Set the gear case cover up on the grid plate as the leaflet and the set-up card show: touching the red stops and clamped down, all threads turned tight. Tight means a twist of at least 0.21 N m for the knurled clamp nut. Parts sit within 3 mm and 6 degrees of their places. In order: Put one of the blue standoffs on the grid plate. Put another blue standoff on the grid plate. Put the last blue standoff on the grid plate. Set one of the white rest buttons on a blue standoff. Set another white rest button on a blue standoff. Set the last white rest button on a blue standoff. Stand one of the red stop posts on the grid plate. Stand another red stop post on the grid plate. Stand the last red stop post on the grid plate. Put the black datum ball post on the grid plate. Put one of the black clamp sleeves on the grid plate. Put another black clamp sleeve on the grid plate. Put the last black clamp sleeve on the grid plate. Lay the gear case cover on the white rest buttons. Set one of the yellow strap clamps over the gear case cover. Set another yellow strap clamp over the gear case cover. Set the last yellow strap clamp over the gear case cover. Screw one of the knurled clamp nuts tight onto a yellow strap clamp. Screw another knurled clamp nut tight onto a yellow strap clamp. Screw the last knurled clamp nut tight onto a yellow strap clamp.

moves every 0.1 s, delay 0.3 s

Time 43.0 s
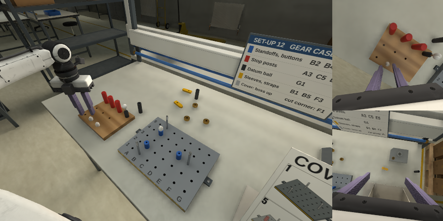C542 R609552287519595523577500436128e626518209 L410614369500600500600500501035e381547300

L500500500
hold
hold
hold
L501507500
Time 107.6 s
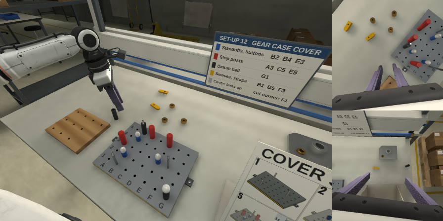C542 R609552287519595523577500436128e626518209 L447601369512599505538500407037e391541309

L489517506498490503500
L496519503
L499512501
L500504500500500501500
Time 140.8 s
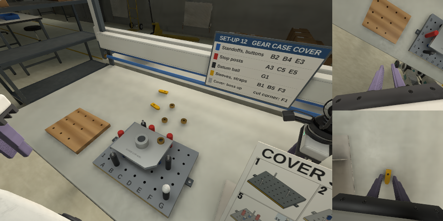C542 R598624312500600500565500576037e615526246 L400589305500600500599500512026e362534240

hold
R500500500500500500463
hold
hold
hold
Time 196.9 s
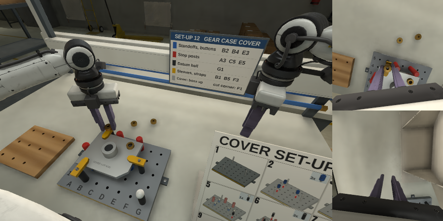C542 R558588323500600500449500414027e600520261 L445603339500600500600500500027e382549300

L501500500500559500500
L501500500500559499500
L501500500500559499500
L501500500500559499500
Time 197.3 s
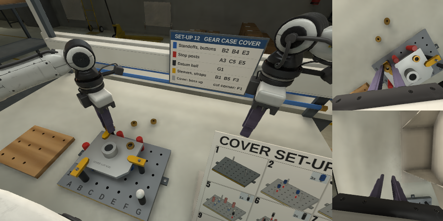C542 R558588323500600500449500414027e600520261 L445603339500600500563500422027e382549301

L501500500500559500500e498497499
L501500500500559500500
L501500500500559500500
L501500500500559500500
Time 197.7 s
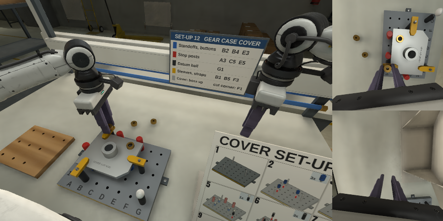C542 R558588323500600500449500414027e600520261 L445603339500600500468500405027e382549300

L501500500500559500500
L501500500500559500500
L501500500500559500500
L501500500500559500500
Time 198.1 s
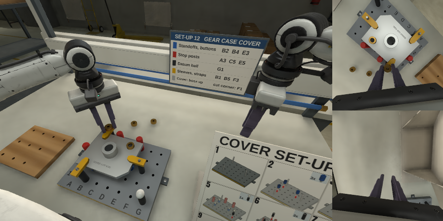C542 R558588323500600500449500414027e600520261 L445604339500600500406500466027e382549300

L501500500500559500500
L501500500500555500510e499495500
L501500500500534500508
hold
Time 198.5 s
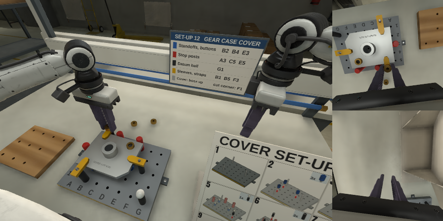C542 R558588323500600500449500414027e600520261 L445604339500600500415500552027e382549300

L501500500500502500500
hold
L499500500
L499500500500495500500
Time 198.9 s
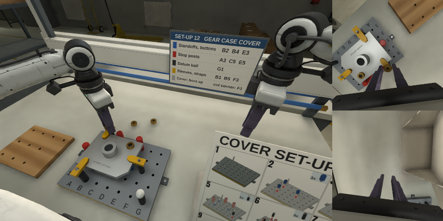C542 R558587323500600500449500414027e600520261 L445603339500600500435500576035e382548300

L499500500500475500500
L500500500500453500500
L500500500500443500500
L500500500500442500500
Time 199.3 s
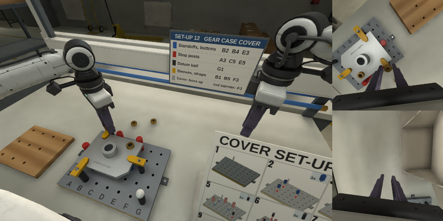C542 R558587323500600500449500414027e600520261 L445603339500600500423500564035e382548300

L500500500500442500500
L500500500500442500500
L500500500500441500500
L500500500500441500500
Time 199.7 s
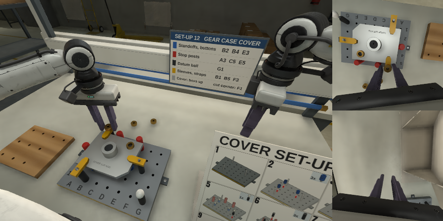C542 R558587323500600500449500414027e600520261 L445603339500600500400500494035e382548300

L500500500499442500500
L500500500499442500500e499497500
L500500500500442500500
L500500500500442500500
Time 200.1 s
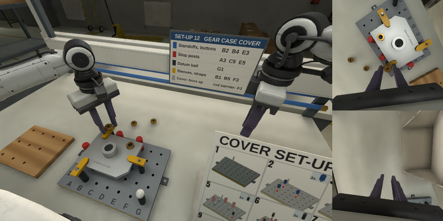C542 R558587323500600500449500414027e600520261 L445603339500600500442500418035e382549300

L500500500500441500500
L500500500500441500500
L500500500500442500500
L500500500499442500500
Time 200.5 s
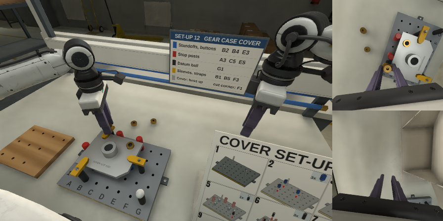C542 R558587323500600500449500414027e600520261 L445603339500600500526500404035e382548300

L500500500499442500500
L500500500500446500465
L500500500500466500500
L500500500500488500500
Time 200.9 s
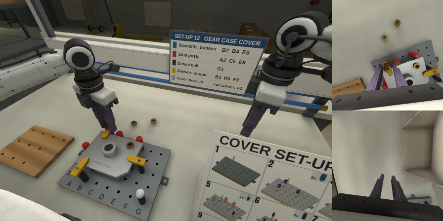C542 R558587323500600500449500414027e600520261 L445603339500600500595500470035e382549300

hold
hold
hold
hold
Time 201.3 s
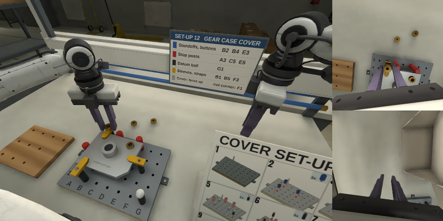C542 R558587323500600500449500414027e600520261 L445603339500600500600500500027e382549300

hold
L501500500500522500500
L501500500500544500500e498496499
L500500500500552500500
L500500500500553500500
L500500500500553500500
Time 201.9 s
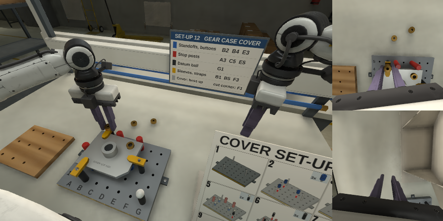C542 R558587323500600500449500414027e600520261 L445603339500600500595500468027e382549301

L500500500500552500500
L500500500500552500500
L500500500500553500500
L500500500500553500500
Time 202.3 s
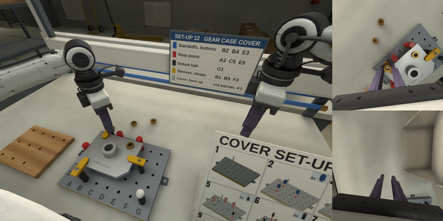C542 R558588323500600500449500414027e600520261 L445603339500600500543500410027e382549300

L500500500500552500500
L500500500500552500500
L500500500500553500500e501497501
L500500500500553500500
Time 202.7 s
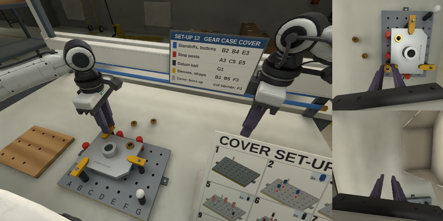C542 R558588323500600500449500414027e600520261 L445603339500600500466500406027e382549300

L500500500500553500500
L500500500500553500500
L500500500500484500500
hold
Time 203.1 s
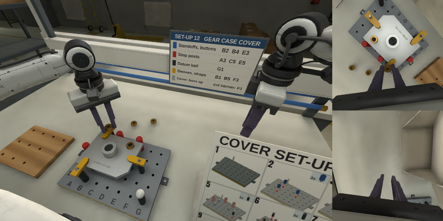C542 R558588323500600500449500414027e600520261 L445603339500600500409500458027e382548300

hold
hold
hold
L500500500500515500500
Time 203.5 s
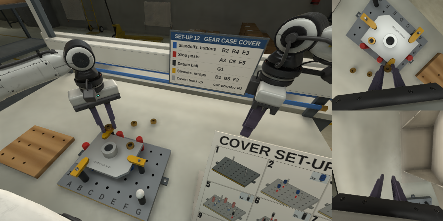C542 R558588323500600500449500414027e600520261 L445603339500600500416500446027e382549300

L500500500500530500500
L500500500500535500500
L500500500500536500500
L500500500500536500500
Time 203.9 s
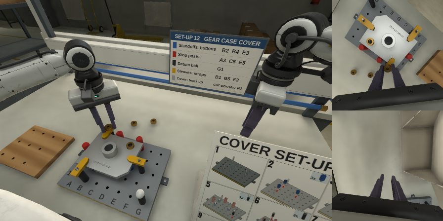C542 R558588323500600500449500414027e600520261 L445603339500600500409500459027e382549300

L500500500500534500500
L500500500500522500500
hold
hold
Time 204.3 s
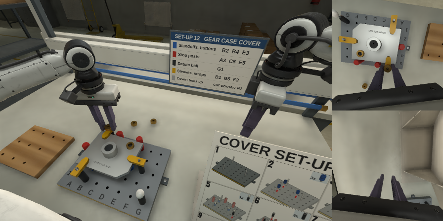C542 R558588323500600500449500414027e600520261 L445603339500600500401500516027e382549300

hold
L500500500500501500510
L500500500500501500508
hold
hold
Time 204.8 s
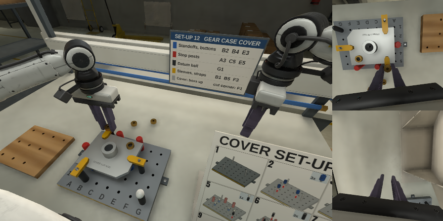C542 R558588323500600500449500414027e600520261 L445603339500600500403500523026e382549300

hold
hold
hold
hold
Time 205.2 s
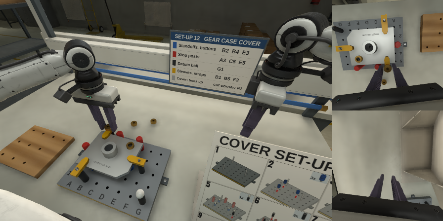C542 R558588323500600500449500414027e600520261 L445603339500600500403500523035e382549300

L500488500500499500500
L501478500500497500500
L506479504500491500500e505494507
L510487508500482500511
L515495512500473500500
L519502515500466500500
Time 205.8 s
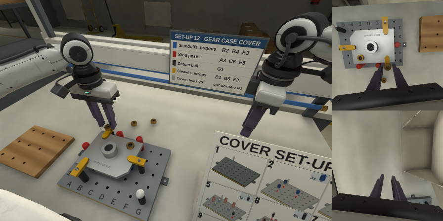C542 R558588323500600500449500414027e600520262 L445597340500600500402500520035e384547302

L521505516500463500500
L521506516500462500500
L521506516500462500500
L521505516500462500500
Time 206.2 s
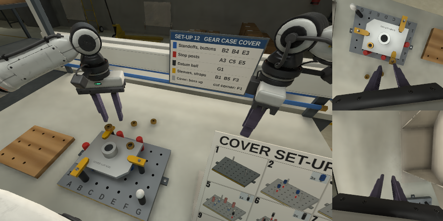C542 R558588323500600500449500414027e600520261 L453596345500600500403500476046e392549309

L521505516501462500500
L521505516501462500500e520501511
L521505516501463500500e519493511
L521505517501463500500e521494511
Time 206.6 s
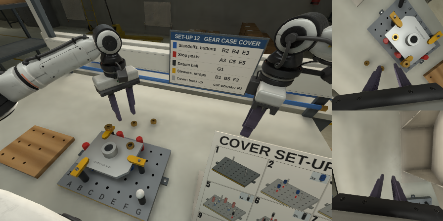C542 R558588323500600500449500414027e600520261 L462598352500600499432499427046e402552315

L521505516500462500500e523500510
L521507516500462499500e524504509
L521511516501463500500e523505507
L520517516501464500500e522505506
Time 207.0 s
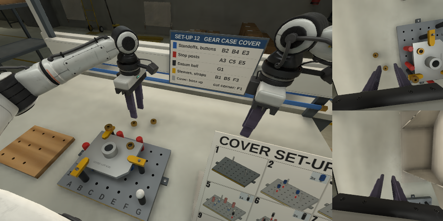C542 R558588323500600500449500414027e600520262 L471601359500600500483500402046e411551320

L517527513501469500500e519512503
L513536510501476500500e514516500
L507535506500486499500
L502526502
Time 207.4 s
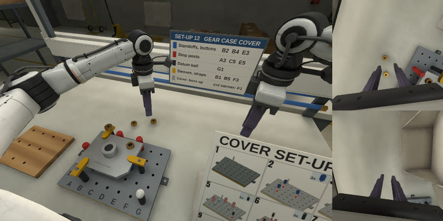C542 R558587323500600500449500414027e600520262 L479605365500600500532500405046e419552323

L501514500
hold
hold
hold
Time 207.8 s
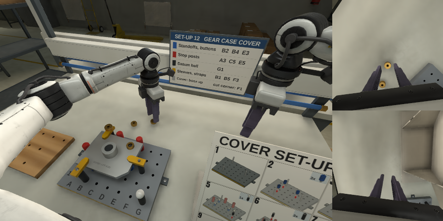C542 R558588323500600500449500414027e600520261 L483620368500600499553499415046e424559322

hold
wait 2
L499506500
L499512500
L499514500
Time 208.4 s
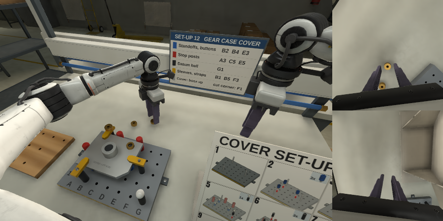C542 R558588323500600500449500414027e600520261 L483621368501600500553499415046e423559322

L500511499
hold
L500501500
L500500500501500500460
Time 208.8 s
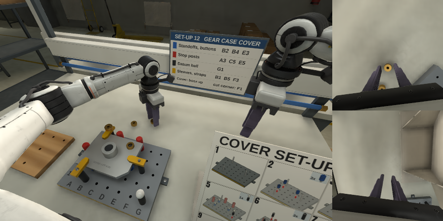C542 R558588323500600500449500414027e600520261 L482626368500600499553499415046e423561322

L500500500501500501460
L500500500500500501460
hold
L500500500500500499471
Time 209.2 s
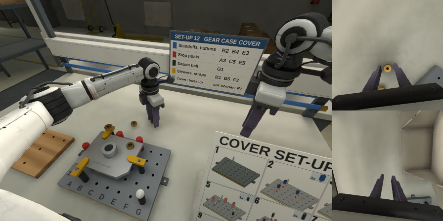C542 R558588323500600500449500414027e600520261 L482626368500600500553500415046e423561322

hold
hold
hold
hold
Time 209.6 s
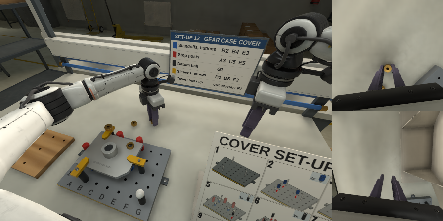C542 R558588323500600500449500414027e600520261 L482626368500600500553500415027e423561321

hold
L500489500
L499477499500498501500
L499464491500491500500
L499459481499483500500
L497465472499475500500e486489499
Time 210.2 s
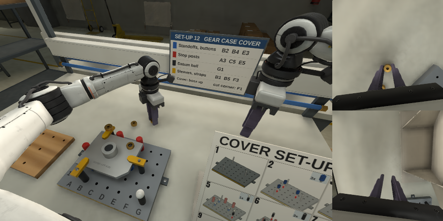C542 R558588323500600500449500414027e600520261 L482621368500600501554500416027e423560322

L496476465499468500500e483493497
L496484462499465500500e481491496
L496488461499464500500e483491496
L496490460499464500500e485490496
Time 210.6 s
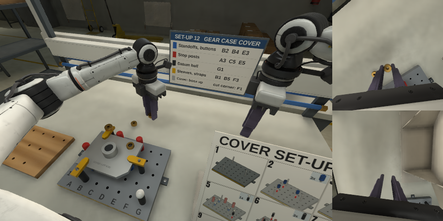C542 R558588323500600500449500414027e600520261 L481606357500600501580500440027e416555321

L496490460499464500500e487492496
L496490461499464500500e487491496
L496491460498464500500e490488497
L497490460498464500500e492488498
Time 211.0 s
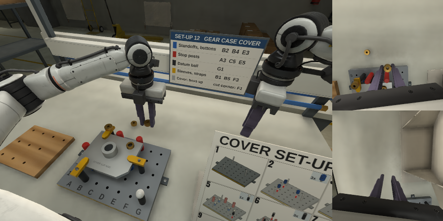C542 R558587323500600500449500414027e600520261 L480602342500600502599500483027e411552320

L497490460499464500500
L496490461499465500500
L496491463499466499500e496491498
L497497469499471500500e496487499
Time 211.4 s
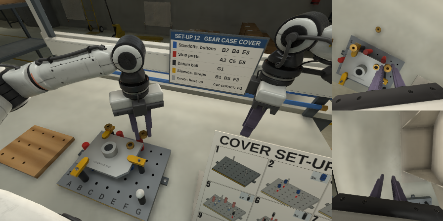C542 R558587323500600500449500414027e600520261 L478597322500600501590500543027e405547318

L498503477499479500500e497491499
L500511487499489500500
L500516495499496500500
L500512499
